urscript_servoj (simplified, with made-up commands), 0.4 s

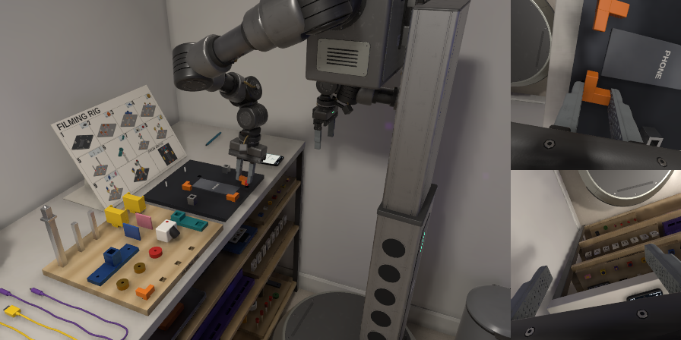R joints -27 6 -12 132 -1 -104 14, 226 -222 97, 0 0 -100, 0 100 0, 110. L joints 66 2 -119 92 -69 -31 100, 376 78 48, 10 12 -99, 99 9 11, 29. Torso joints 945. Base. Camera -258 1043 703, 46 -75 -48, -86 -51 -2
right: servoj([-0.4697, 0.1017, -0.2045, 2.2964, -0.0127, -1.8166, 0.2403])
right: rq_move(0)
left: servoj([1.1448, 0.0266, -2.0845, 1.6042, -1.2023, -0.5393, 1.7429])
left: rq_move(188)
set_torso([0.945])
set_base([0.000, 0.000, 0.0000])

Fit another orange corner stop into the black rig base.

right: servoj([-0.4696, 0.1020, -0.2053, 2.2965, -0.0135, -1.8169, 0.2419])
left: servoj([1.1292, 0.0235, -2.0885, 1.5788, -1.1869, -0.5441, 1.7290])
left: rq_move(255)
set_base([0.000, 0.000, 0.0002])
